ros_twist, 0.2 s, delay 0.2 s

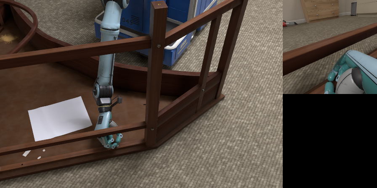R 974 315 49, 2 64 -77, 100 -4 0, 0, tips 20 43 128, 22 65 130, 8 52 88, -12 48 78, -25 46 71. Camera 1666 824 1287, -60 -34 -72, -51 86 2

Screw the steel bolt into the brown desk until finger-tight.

twist: {linear: {x: -0.001, y: 0.001, z: -0.002}, angular: {x: 0.01, y: 0.00, z: -0.84}}
gripper: {position: 0.000}
thumb: {thumb_x: -0.001, thumb_y: 0.007, thumb_z: -0.003}
index: {index_x: 0.000, index_y: 0.000, index_z: 0.000}
middle: {middle_x: 0.001, middle_y: 0.001, middle_z: -0.013}
ring: {ring_x: 0.000, ring_y: 0.000, ring_z: -0.012}
little: {little_x: 0.003, little_y: 0.005, little_z: -0.014}
